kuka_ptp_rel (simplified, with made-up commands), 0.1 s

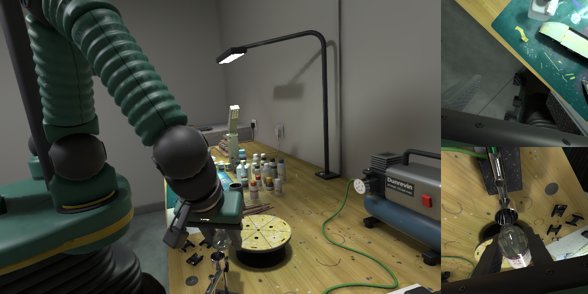R joints 98 23 18 126 31 47 -135, 228 -469 870, 45 26 -86, -49 87 0, 37. L joints 12 21 0 100 0 59 -12, 479 287 951, 0 0 -100, 0 -100 0, 110. Torso joints 566. Base. Camera -64 -811 1162, 65 73 -21, 72 -68 -11

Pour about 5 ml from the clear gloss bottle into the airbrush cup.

R: PTP_REL {A1 0.55, A2 0.44, A3 0.13, A4 -0.21, A5 0.41, A6 0.49, A7 -0.75}
R: GRIP(34.2)
